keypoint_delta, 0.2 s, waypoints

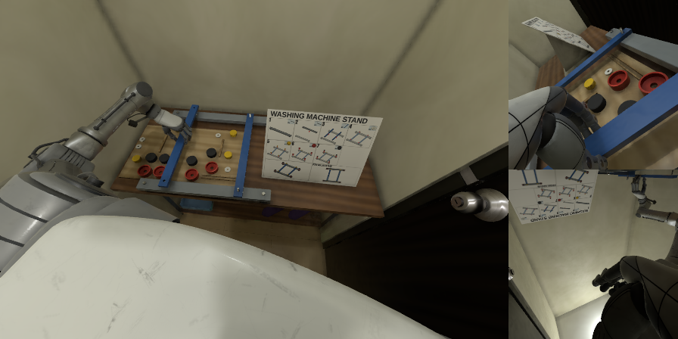R 282 526 -152, 49 -82 28, -60 -9 80, 104, tips 9 -10 133, 25 112 135, 7 113 135, -11 113 131. L -340 633 553, -1 100 2, -100 -1 10, 30, tips 15 -28 134, 25 -74 135, 7 -74 136, -11 -74 132. Base. Camera 718, 0 85 53, 100 0 0

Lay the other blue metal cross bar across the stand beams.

R500500500500500500500500500t500500500i500500500m500500500r500500500 L499503500516499498486499501t503461484i498520493m499512496r500507498 B500500500
